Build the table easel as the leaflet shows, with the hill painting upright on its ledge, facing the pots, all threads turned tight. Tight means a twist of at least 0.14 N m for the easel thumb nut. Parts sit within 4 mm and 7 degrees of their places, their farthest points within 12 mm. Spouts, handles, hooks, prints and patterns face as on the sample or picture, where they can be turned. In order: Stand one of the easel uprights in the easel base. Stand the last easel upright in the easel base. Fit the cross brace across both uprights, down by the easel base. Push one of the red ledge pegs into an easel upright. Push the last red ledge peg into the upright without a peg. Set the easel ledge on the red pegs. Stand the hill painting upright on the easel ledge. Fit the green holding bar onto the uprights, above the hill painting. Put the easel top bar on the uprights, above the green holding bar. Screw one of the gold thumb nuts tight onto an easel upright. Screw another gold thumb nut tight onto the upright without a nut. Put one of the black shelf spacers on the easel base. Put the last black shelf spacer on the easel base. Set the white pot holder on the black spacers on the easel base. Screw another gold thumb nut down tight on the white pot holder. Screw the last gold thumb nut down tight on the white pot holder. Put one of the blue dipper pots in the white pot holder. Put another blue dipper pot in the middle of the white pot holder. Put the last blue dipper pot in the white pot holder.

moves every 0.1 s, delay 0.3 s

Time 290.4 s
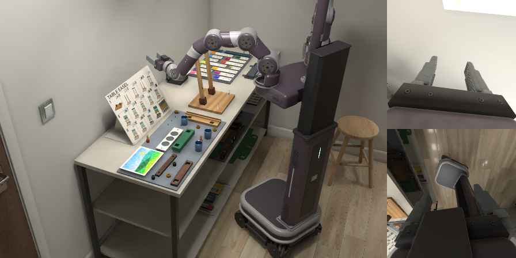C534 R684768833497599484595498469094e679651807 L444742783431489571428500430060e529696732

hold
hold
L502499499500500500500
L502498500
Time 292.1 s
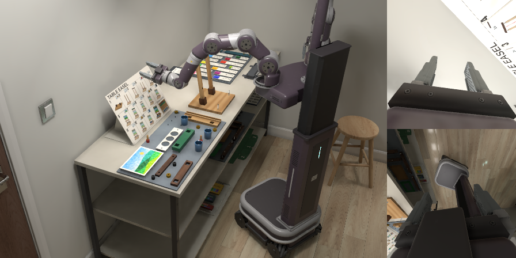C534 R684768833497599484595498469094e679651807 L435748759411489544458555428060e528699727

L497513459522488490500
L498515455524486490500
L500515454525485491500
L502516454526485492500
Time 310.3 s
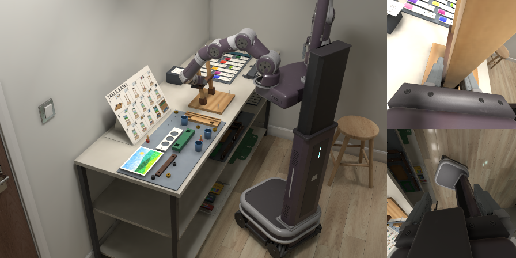C534 R684768833497599484595498469094e679651807 L519801812543553573590483459035e535718748

L503513498
L503510499
L502507499
hold
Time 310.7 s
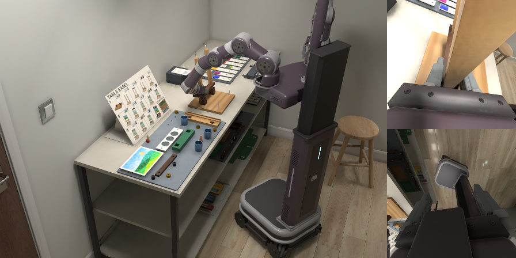C534 R684768833497599484595498469094e679651807 L521812811543553573590483460035e535727748

hold
hold
L500499499
hold
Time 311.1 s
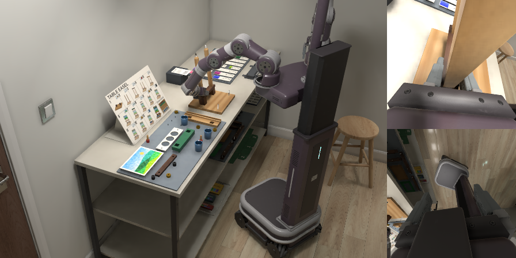C534 R684768833497599484595498469094e679651807 L521813811543553573590483460035e535728748

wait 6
L501499499500500500517
hold
hold
L498494496
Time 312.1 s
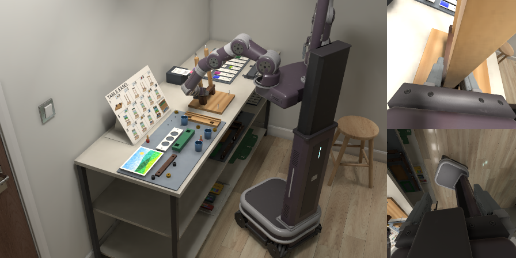C534 R684768833497599484595498469094e679651807 L521813811543553573590483460051e535728748

L495487491
L493482487
L491480484501500500500
L492483485
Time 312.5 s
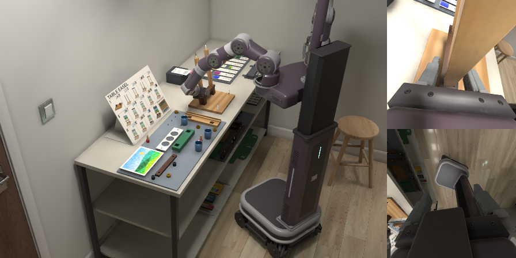C534 R684768833497599484595498469094e679651807 L520811809543553573590483460052e534726747

L494489488
L495490488
L493487483499499500500
L493480475497498501500
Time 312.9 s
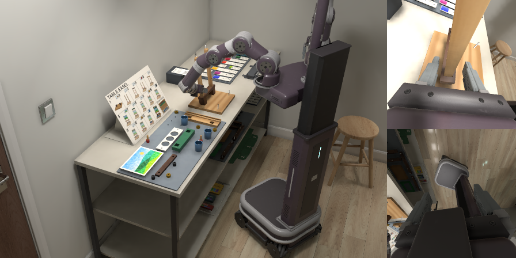C534 R684768833497599484595498469094e679651807 L517805803542552574590483460052e533721743

L494472468495495503500
L499467464493492504500
L506465464490490504500
L512464465488488505500
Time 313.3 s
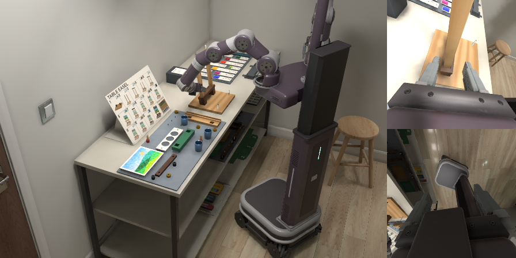C534 R684768833497599484595498469094e679651807 L513797793538556573592484465052e533710737

L515465466487487505500
L515465466486487505500
L515464466486487506500
L514465466487487506500
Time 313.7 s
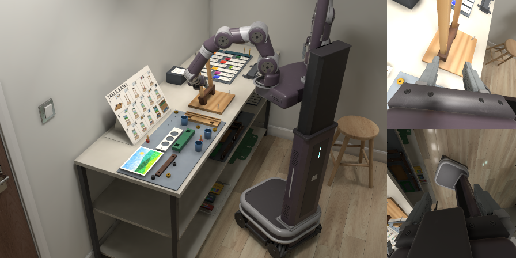C534 R684768833497599484595498469094e679651807 L517782778520570569598487484052e546686729

Re500500499 L514467467488487505500e540455490
L512473473489489503500
L508480480492492502500
L504488489495496501500
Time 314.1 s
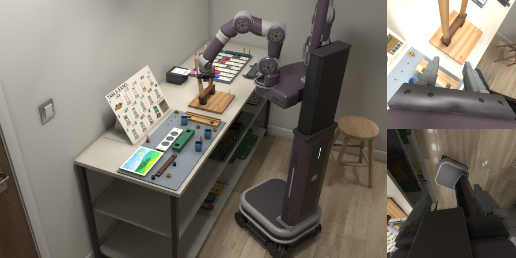C534 R684768833497599484595498469094e679651807 L523767764501582557600495506052e566666724

L501495495
L500499499499500500500
hold
hold
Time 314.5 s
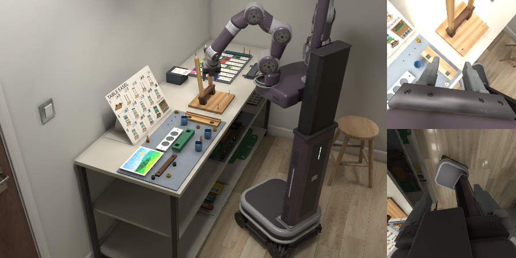C534 R684768833497599484595498469094e679651807 L525761758494587550599498514052e573659722

B499505501
B497516502
B494527503
B494528503
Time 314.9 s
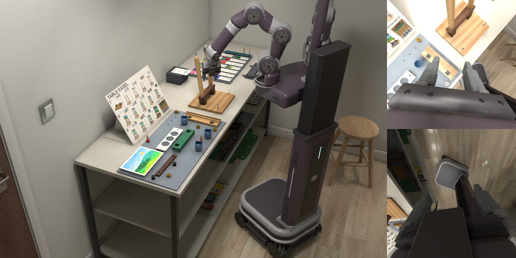C534 R684768833497599484595498469094e678651806 L525761758494587549599498514052e573659722

B496518502
hold
hold
hold
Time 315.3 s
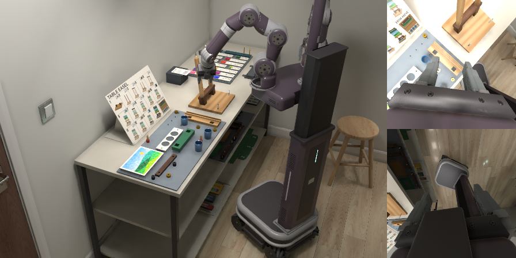C534 R674767824498599485595497470094e671651799 L516762747494587550599498515052e566659714

hold
hold
hold
hold
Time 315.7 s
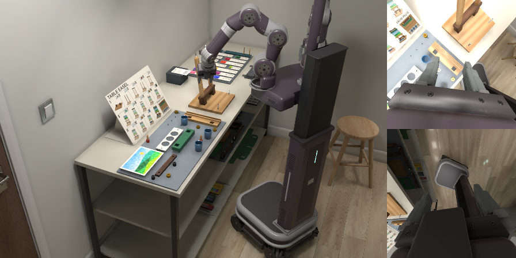C534 R677768827497599483595498470094e671651799 L519761750494587549599499515052e567659714

hold
hold
L492505496500497500508
Re500500499 L480511489501493501500e480504498
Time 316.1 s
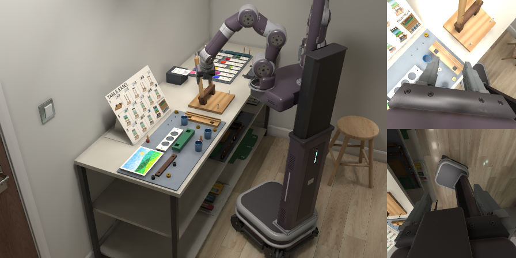C534 R676768825497599484595498470094e671651799 L517761749494587549599498515052e567659714

L469517482501489501500e471507496
L463522478501486501500e469514494
L459524477501485501500e469519492
L458524477500485502500
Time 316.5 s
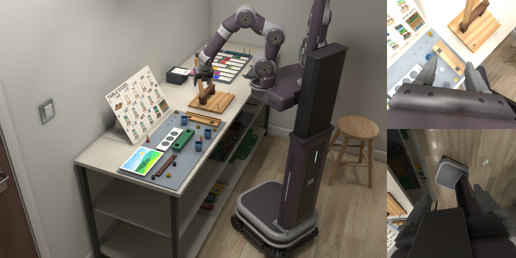C534 R676768825497599484595498470094e671651799 L510765745489586549597498524060e559661713

L458524476500484502500
L459524475501484502500
L458524475501484502500
L457524475500484502500
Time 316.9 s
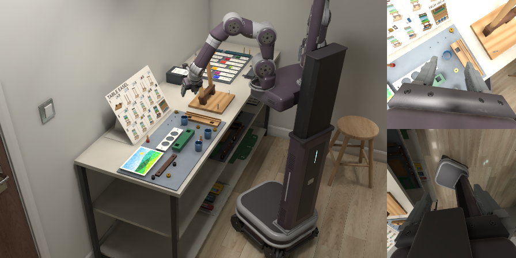C534 R676768825497599484595498470094e671652799 L492776735478586547589499545060e546670709

L458524475500484502500
L459523476501484503500
L458523475501484503500
L458523475500484502500
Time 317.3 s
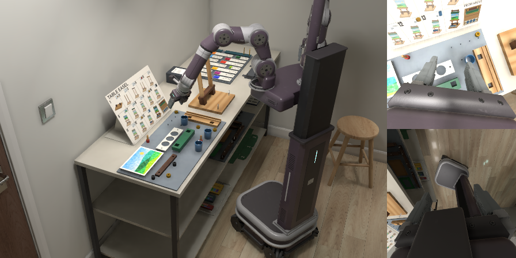C534 R676768825497599484595498470094e671652799 L474787725467585542577499563060e535682705

L458523475500484502500
L459523475500484502500
L460522475500484502500
L463520477500485503500
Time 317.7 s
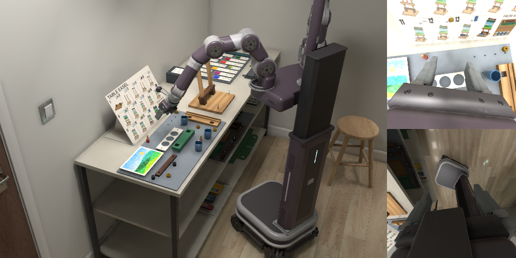C534 R676768825497599484595498470094e671652799 L457798715457584534561500579060e525695701

L471515483501489503500
L480510488500492502500
L490503493
L497499498500498501500
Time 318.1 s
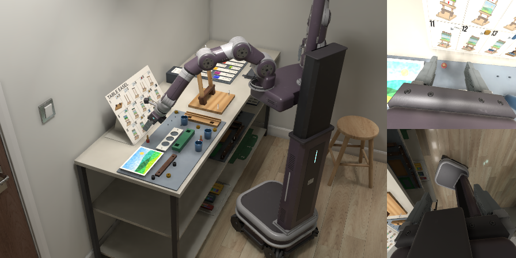C534 R675768825497599484595498470094e671652799 L442808706449582525544500590060e518709698

hold
hold
hold
hold
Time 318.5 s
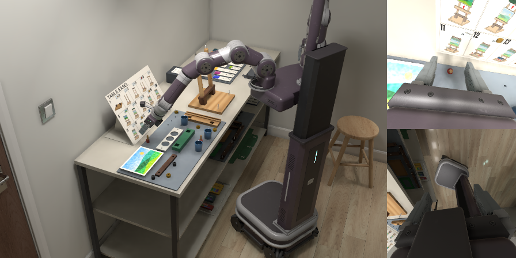C534 R676768825497599484595498470094e671652799 L439809704448582523541500591060e517711698

hold
hold
L501498500
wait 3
L502504501500500500466
L503509502
L503512502
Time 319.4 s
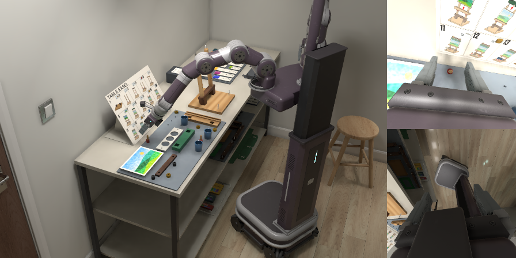C534 R676768825497599484595498470094e671652799 L439809704447582523541500591060e517711698

L502513502
L502513501
L502512501
L501511500
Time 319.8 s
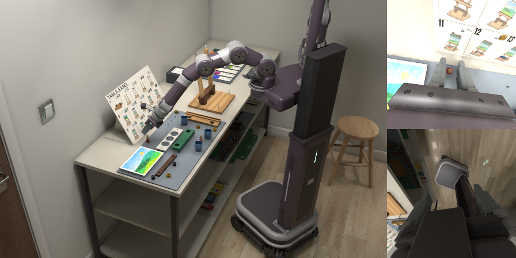C534 R676768825497599484595498470094e671652799 L439814705448582523541500591026e517715698

L501511500
L501506500
hold
hold
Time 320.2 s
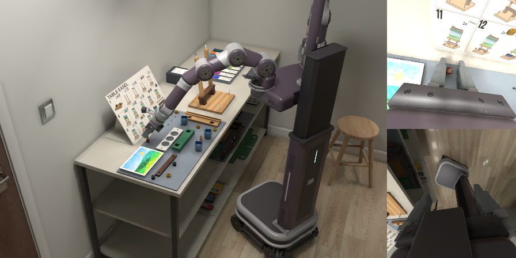C534 R676768825497599484595498470094e671652799 L440820705448582523541500591026e517721698

L501498500500500500474
hold
L501499500
hold
L501498500
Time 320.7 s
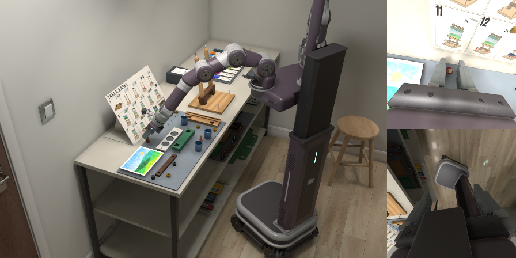C534 R676768825497599484595498470094e671652799 L440820705448582523541500591010e517721698

L501492500
L501485500
L501479500
L501478500
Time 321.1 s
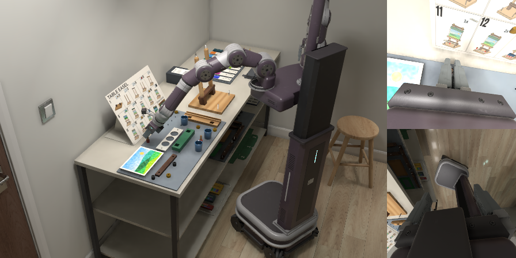C534 R676768825497599484595498470094e671652799 L440820705448582523541500591008e517720698

L501481500
L501485500
L501491500
hold
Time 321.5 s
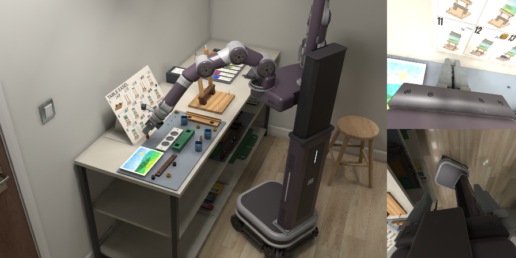C534 R676768825497599484595498470094e671652799 L440813705448582523540500591008e517714699

hold
hold
R495506509505491498461 L513498508502501496500
R489512517509482496500 L525496516504502491500
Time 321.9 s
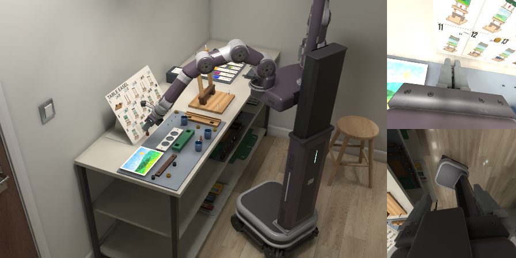C534 R676768825497599484595498470094e671652799 L440809705448582523541500591008e517710699

R485513520511478496500 L536494525507503486500
R483512519510479498500 L545493531509505482500
R485508514508484499500 L550491534509505481500
R488505510507489500500 L552491535509505480500
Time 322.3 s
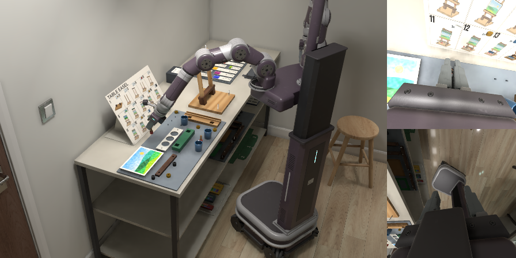C534 R671772831504600494599496490055e667653801 L448808711458586529542490590008e517704700

R485505510507487501500 L552491534510505480500
R479507511508484501500 L552490534510505480500
R480506509507486501500 L552490535510505480500
R484504506505489501500 L551490534510505480500
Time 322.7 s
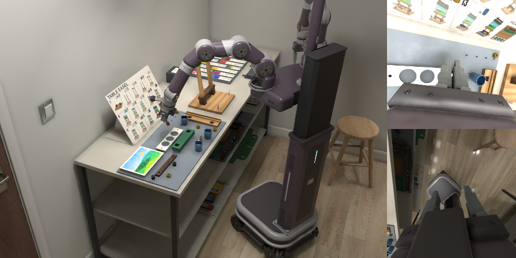C534 R664775836505600506599495511055e664655802 L469804726485589543542467584008e518695704

R481503505506488502500 L552489534510505480500
R475504505507485503500 L552488534510505480500
R473504504507484504500 L552488534510506480500
R474504502506486504500 L551488533510505480500
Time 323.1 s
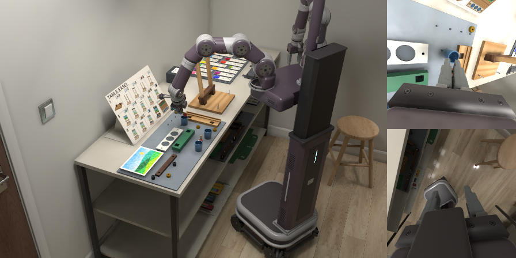C534 R656777840501599516595494530055e660656802 L490800741512583555535445576008e518692709

R478503500504489504500 L550487533510505480500
R480503499503490504500e489500514 L551487533510505480500
R473503496505486505500e487503509 L550486533511505480500
R462503493507482507500 L550486532511505480500
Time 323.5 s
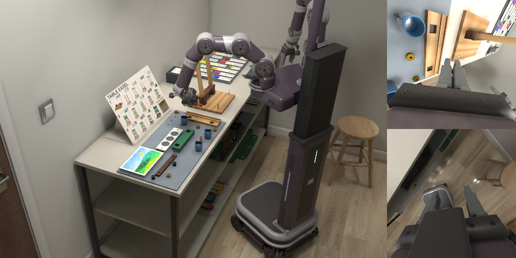C534 R645778841492597524587495548055e655656806 L512796755538567563522427565008e518693715

R453502486507478509500 L549486532510504480500
R450501482506477510500 L549486532510504480500
R458499481504480510500 L549486532510505480500
R469499483502485508500 L548485531510505480500
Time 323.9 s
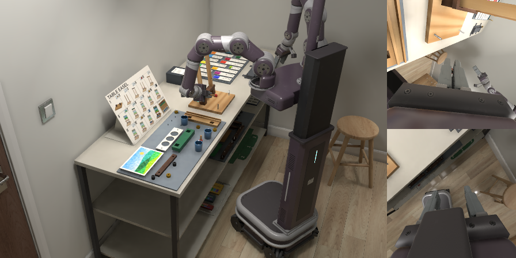C534 R629780838477593528573497568055e648657808 L532790769559544568503415552008e518699724

R480499487501490506500 L548485531510504480500
R485499489501492505500 L547485531510504480500
R481498484501489507500 L546486530510504481500
R474497478501487508500 L542487527509503482500
